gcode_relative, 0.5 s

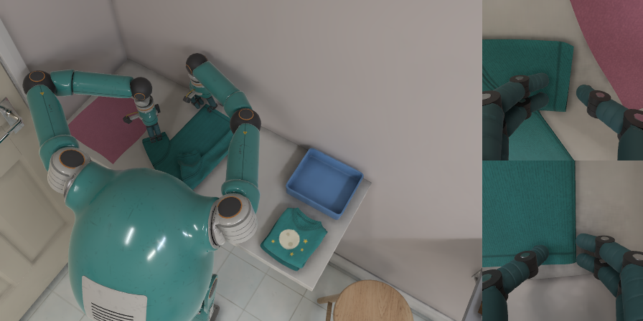R 593 52 826, 3 -3 -100, 33 94 -2, 28, tips 0 -23 146, 12 22 147, -12 22 147. L 423 181 834, -3 -3 -100, 76 65 -5, 28, tips 0 23 145, 12 -22 146, -12 -22 146. Base. Camera -416 -403 2280, 49 15 -86, 30 -95 1

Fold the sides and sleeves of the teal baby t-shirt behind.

T1 G91 G1 X0.7 Y0.5 Z-11.2 A0.0 B0.6 C0.0 S28.0
T2 G91 G1 X-1.8 Y-1.4 Z-16.2 A-0.7 B0.6 C-0.6 S28.0
